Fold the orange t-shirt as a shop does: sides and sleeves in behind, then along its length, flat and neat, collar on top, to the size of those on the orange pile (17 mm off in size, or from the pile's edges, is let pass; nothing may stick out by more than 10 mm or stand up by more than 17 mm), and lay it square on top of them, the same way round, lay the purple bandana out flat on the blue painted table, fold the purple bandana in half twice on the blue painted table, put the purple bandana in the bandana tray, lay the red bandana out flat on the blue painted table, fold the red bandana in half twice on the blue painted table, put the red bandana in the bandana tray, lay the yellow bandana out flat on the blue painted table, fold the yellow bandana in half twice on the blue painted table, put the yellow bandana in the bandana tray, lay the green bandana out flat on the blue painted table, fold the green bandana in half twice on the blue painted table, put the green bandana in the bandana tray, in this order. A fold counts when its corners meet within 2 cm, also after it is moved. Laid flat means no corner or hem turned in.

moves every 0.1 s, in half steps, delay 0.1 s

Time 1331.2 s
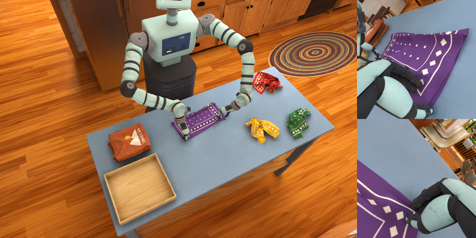C556 R510816429501600500541500409004t513533603i517549604m504551604e432743458 L572816468500600499598500519032t512483604i518438605m503438605e593724524

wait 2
Lm501498501
R498502500t500496501
R498500500t500494501i500503501m500502501 L498496502
R498498500t499490501i500507501m500505501 L498490502
R500494500t499488501i500509500m500508500 L500480502e505496505
R500488500t499489501 L498472502e507492509
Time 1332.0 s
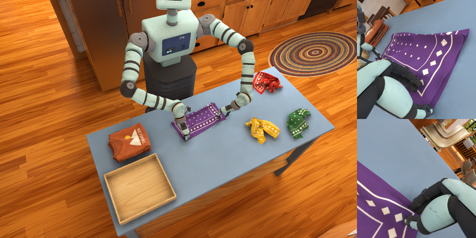C556 R510816429501600500541500409011t513529604i517552605m504553605e432743458 L572815468500600500598500519033t512483604i518439605m504437606e593724524

R500482500t500492500i500505500m500505500 L498466502m500501499
R500480500t500497500m500502500 L498464502
R498472502 L498462502
R498462502 L498462502
R499454504 L500466502
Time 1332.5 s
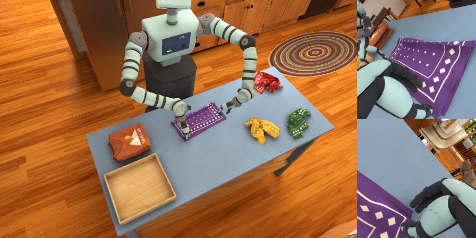C556 R510811429501600500541500409027t512519604i517559605m504559605e431740458 L572806468500600500598500519032t512483604i518439605m504438605e594718527

R499452504 L500470502
R499458504 L499478504e507500505
R499468504 L498484502
R500482504
hold
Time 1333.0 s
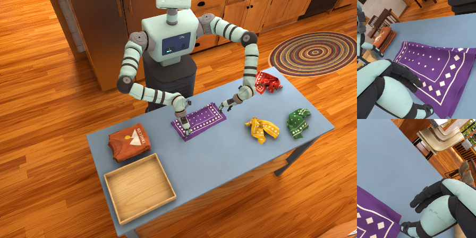C556 R510801429501600500541500409027t512519605i517559605m504559605e429734457 L572801468500600500598500519032t512483604i518439605m504438605e596714529

hold
L498496502
hold
R498496502
Rt500495500i500505500m500505500 L499498504500498500500t500504500i500496500m499497500
Rt500494500i500507500m500507500 L499498504500496500500
R500498502502500502500m500506500 L499496504500494500500
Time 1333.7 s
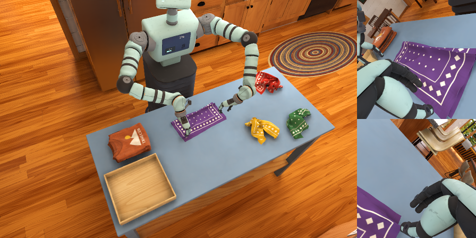C556 R510801429501600500541500409028t512519605i517560605m504560605e429733457 L572801468500600500598500520033t512483604i518438605m504437605e596714529

R500500504502498502500 L497496506502492500500
R500500504502496502500 L495498509502488500500
R499500504504496503500 L493498511502484500500
R499500504504496503500 L492498513502480498500
R500500504504496503500 L492498513502478498500
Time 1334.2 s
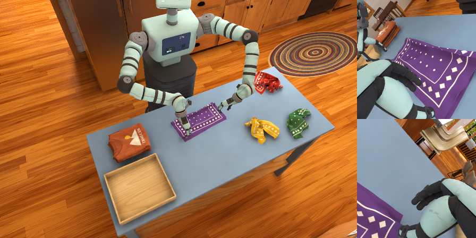C556 R510801430498600503543503410039t512514605i517566605m503566605e430733457 L571801469500600501596499530039t512487604i518435605m503435605e597712531

R500500504506496503500 L492496515504476500500
R500500504506496503500 L492496515504472500500
R501502506506496503500 L492498515504470498500
R499502506506494503500 L490498517504470498500
R499502504506494503500 L490498519504468498500
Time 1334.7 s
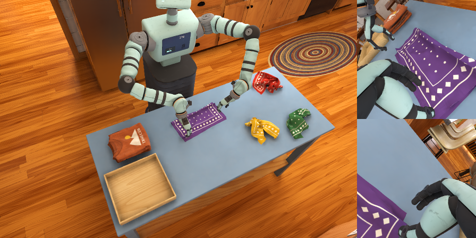C556 R511802431495600509546510412039t512514605i517566605m503566605e431733457 L569801473501600505585496552039t512487604i518435605m503435605e598706534

R500502504504496503500 L488498520504466498500
R500504504504496503500 L488498520504466498500
R499504504504496501500 L488498520506464497500
R499504504504498501500 L488500520506464497500
R500502504 L489500522505464495500
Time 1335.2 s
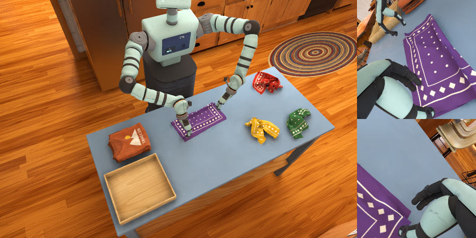C556 R511804432492599513550516415039t512514605i517566605m503566605e432733457 L566801478501600509563492577039t512487604i518435605m503435605e596699535

R500502504 L489498522505464495500
R498504502500498500500 L488498520504464498500
R498504502 L486500520504464498500
R500504502 L488500520506464497500
R498506502 L488498520504466498500
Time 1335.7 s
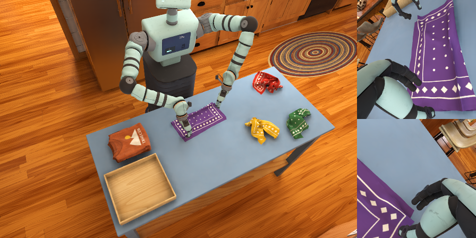C556 R511806432491599515551517415039t512514605i517566605m503566605e433734457 L563802484500599514532487594039t512487604i518435605m503435605e590692532

R498508502 L490500519504466498500
R498510502 L490500519504468498500
R500510502 L490500519504470498500
R500510502 L490500517504472498500e489500491
R500510502 L492500515504474498500e500506496
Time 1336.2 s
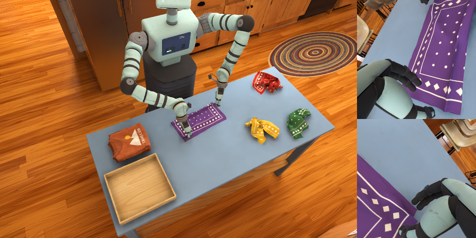C556 R511809432491598515550517415039t512514605i517566605m503566605e433736457 L561802488497598517501483598039t512487604i518435605m503435605e584689529

R500510502e508502501 L494500515504476498500e504508498
R500508502 L492500513502480500500e506510497
R498506502 L494500513502482500500e508512499
R498508502 L496500513502484498500e508514499
R498508502 L495500511502490498500e504510498
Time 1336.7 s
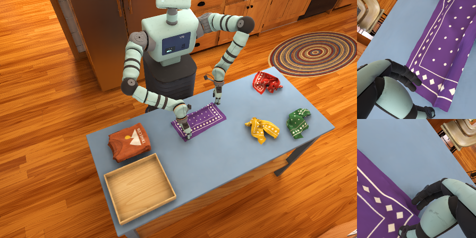C556 R511812432491598515551517415039t512514605i517566605m503566605e434738457 L559803492495598519479480596039t512487604i518435605m503435605e585691529

R500506502 L495500509502494500500e506510499
R500506502 L497502506500496500500e510512501
R498504502 L499502504e510514501
L499504504e514518502
R500498502 L499506504e514518502
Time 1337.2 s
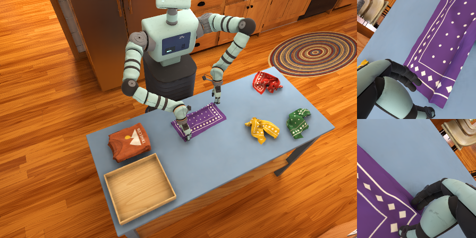C556 R511815432491599515550517415039t512514605i517566605m503566605e434739457 L558804493494598520473479594039t512487604i518435605m503435605e588694530

R500498502 L499508504e512518501
L499510504e510522499
L498510502e516522502
L499510504e512524501
L499510504e514522502
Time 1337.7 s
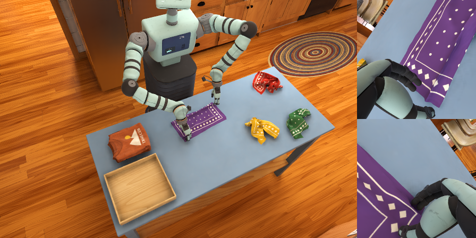C556 R511815432491599515550517415039t512514605i517566605m503566605e434739457 L557807494494598520473479594039t512487604i518435605m503435605e592700530

L499512504e514526502
L498510502e510524501
L499512504e512524501
L498508502e513522504
L498506502e513516504
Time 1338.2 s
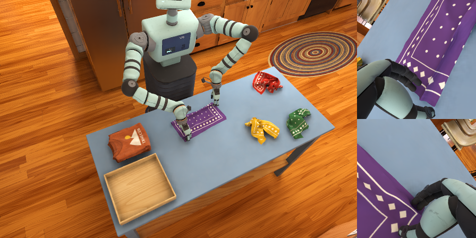C556 R511815432491599514550517415039t512514605i517566605m503566605e434739457 L557811495494598520473479594039t512487604i518435605m503435605e595706531

L499506504e506516501
L500502502e504510501
hold
hold
hold
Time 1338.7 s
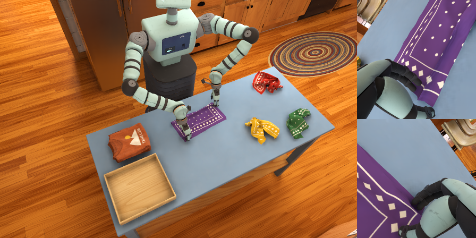C556 R511815432491599515550517415039t512514605i517566605m503566605e434739457 L557812494494598520473479594039t512487604i518435605m503435605e597709531

hold
R498500502i501499500
hold
R499502504
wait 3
R498504502
hold
hold
Ri500501501 L498498502
hold
L497498504
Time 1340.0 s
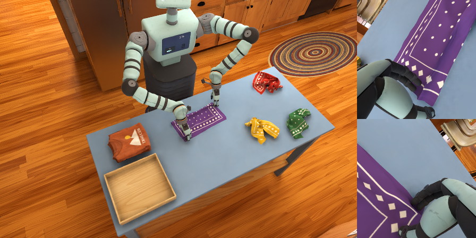C556 R511815432491599514551516415039t512514605i518565605m504565605e434740457 L557812495494598520473479594039t512487604i518435605m503435605e597709531

R499504504 L497498506
L495500509
Ri500502500 L495500511
L495498511
L495498511
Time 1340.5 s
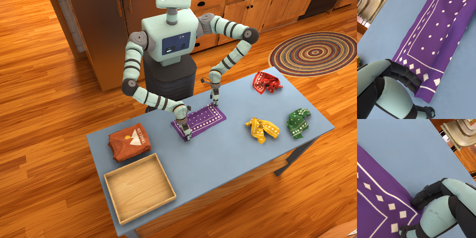C556 R511815432491599514551516415039t512514605i518565606m504566605e434739457 L556813496494598520473479594039t512487604i518435605m503435605e597710532

Ri500502500 L495498509
L495498509
Ri500502500 L495498509
L495498509
hold
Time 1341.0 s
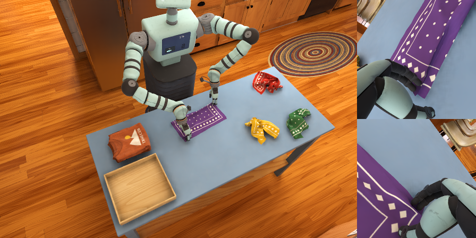C556 R511815432491599514551516415039t512514605i518565605m504566605e434740457 L555813499494598520473479594039t512487604i518435605m503435605e598710532

Ri500503501 L499498504
hold
hold
hold
L498500502
L497500504
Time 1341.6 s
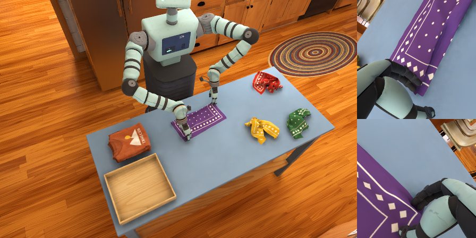C556 R511815432491599514551516415039t512514605i517565605m504566605e434740457 L555813500494598520473479594039t512487604i518435605m503435605e598711532

L495500507
L497500506
L497500506
L499502504
L498502502
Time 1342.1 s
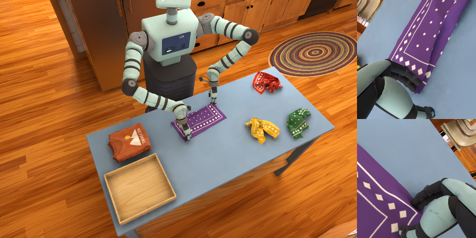C556 R511815432491599514551516415039t512514605i517565605m504566605e434740457 L554814501494598520473479594039t512487604i518435605m503435605e598712532

L498502502
Ri501504500 L498502502
hold
hold
Li500500501
L500500502
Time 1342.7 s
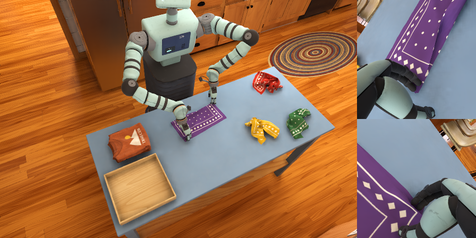C556 R511815432491599514551516415039t512514605i518566605m504566605e434740457 L554815501494598520473479594039t512487604i518435605m503435605e598713532

L500502502
hold
L498504502i500499500m501499500
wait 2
Li500498500m500499501
Ri500503501
hold
Lm500498501
hold
Li501498500
R500498500500500500500
R498498500
R496498500502500502500i500503500 Li500497501m500497501
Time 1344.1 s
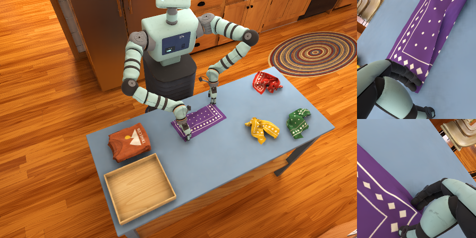C556 R511815432492599513551516415040t512514605i518566606m504566605e434739457 L554815501495598519473480594039t512487604i518435605m503435605e598713532

R492494501
R490490499
R492488497i500499499
R494488497i500497499
R494492501
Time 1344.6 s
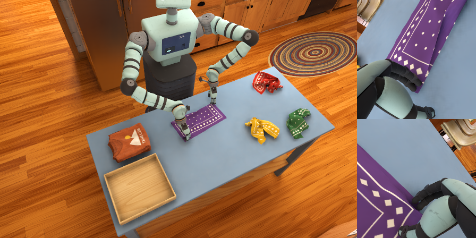C556 R509814431491599514551517415041t512513605i518569606m504566605e433738457 L554815501495598519473480594039t512487604i518435605m503435605e598713532

R493496505
R493500507 Li501496500m500497500
R493500509 Lm500496500
R491498509
R493498509 Lm500497501
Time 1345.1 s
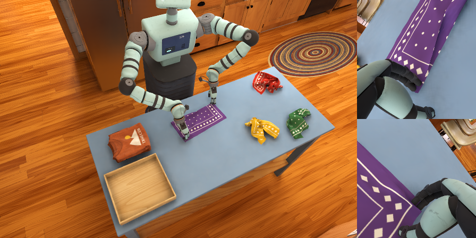C556 R507813432491599515551517415040t512513605i518566605m504566605e431738457 L554815501495598519473480594040t512487604i518435605m503434605e598713532

R495500509
R495502509
R495500509
R495500509
R497502508
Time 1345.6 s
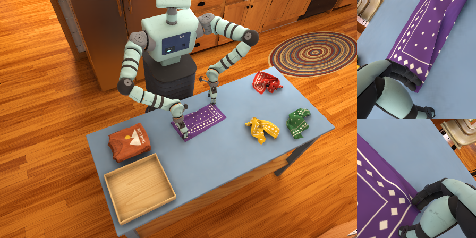C556 R506814434491599514551517415040t512513605i518566605m504566605e429738457 L554815501495598519473480594040t512487604i518435605m503434605e598713532

R497502506 Li500496500
R497502506
R497502506
Li500496501m500498501
R499502504
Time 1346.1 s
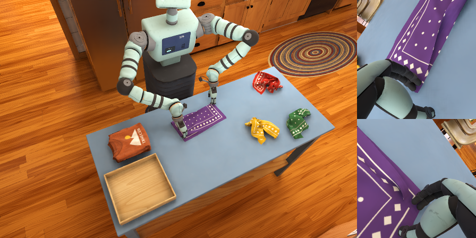C556 R505815436491599514551517415040t512513605i518566605m504566605e428738458 L554815501495598519473480594040t512487604i518434605m503434605e598713532

R499504504i500500501
hold
L500504502
Ri500499500 Li500497500
hold
Lm500499501
Rt500503500i500497500m500498500
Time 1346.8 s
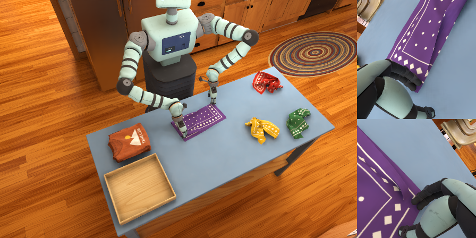C556 R505815436491599514551516415039t512513605i518565605m504566605e428739458 L554815501494598519473480594040t512487604i518434605m503434605e598713532

R499500504i500498500m500499500
R499496504t501512498i500493499m500496499
R498492502t500503500i500497500m500497500
R500488500t501509498i500494499m500497499 Lm501498501
R500490502496500499500t500497501i500500501m500499501
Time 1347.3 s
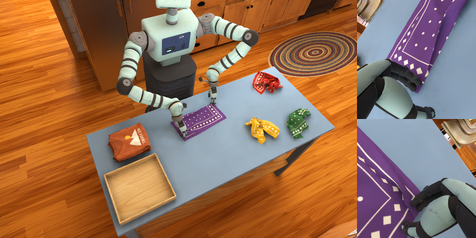C556 R504814436491599514551517415028t513521604i518561605m504562605e428738458 L554815501495598519473480594040t512487604i518435605m503435605e598713532

R499496504491500495500 Li501496500
R497500506487498492500
R497500506485498490500i500501500
R499500504487498492500
R499502504489498493500
